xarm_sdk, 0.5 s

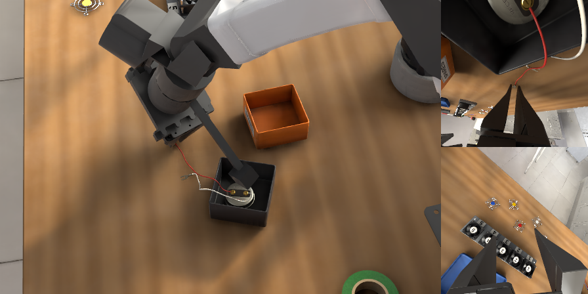R 307 -306 130, 66 7 -75, 58 -69 44, 75. L 365 26 14, 16 -47 -87, 94 34 -1, 12. Camera 433 602 752, -13 -59 -80, -97 25 -2
right.set_servo_cartesian([306.9, -306.4, 129.6, 149.5, -29.5, 56.1])
right.set_gripper_position(850)
left.set_servo_cartesian([364.5, 26.0, 13.6, -179.6, 29.7, 109.8])
left.set_gripper_position(136)

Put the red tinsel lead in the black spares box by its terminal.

right.set_servo_cartesian([307.0, -306.4, 129.7, 149.5, -29.5, 56.1])
left.set_servo_cartesian([369.2, 17.2, 13.6, -180.2, 31.2, 108.9])
left.set_gripper_position(0)
